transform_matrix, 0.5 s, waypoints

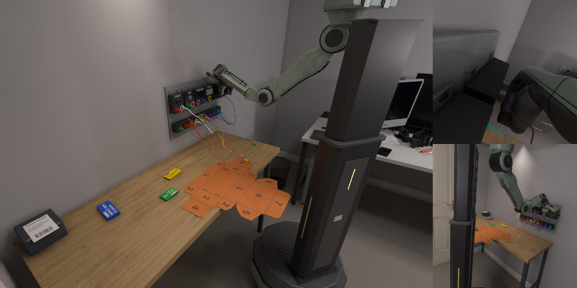R 724 284 294, 29 7 -96, 56 -82 11, 4, tips 21 40 128, 24 72 131, 8 54 76, -14 52 67. Base. Camera -739 787 689, 85 -26 -45, -30 -96 0
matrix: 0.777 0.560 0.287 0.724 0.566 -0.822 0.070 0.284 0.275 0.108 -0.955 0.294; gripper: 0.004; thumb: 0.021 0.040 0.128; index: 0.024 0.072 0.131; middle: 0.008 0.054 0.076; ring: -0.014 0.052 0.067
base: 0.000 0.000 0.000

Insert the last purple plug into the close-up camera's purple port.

matrix: 0.784 0.540 0.305 0.733 0.545 -0.835 0.078 0.294 0.297 0.105 -0.949 0.296; gripper: 0.000; thumb: 0.026 0.067 0.111; index: 0.030 0.045 0.112
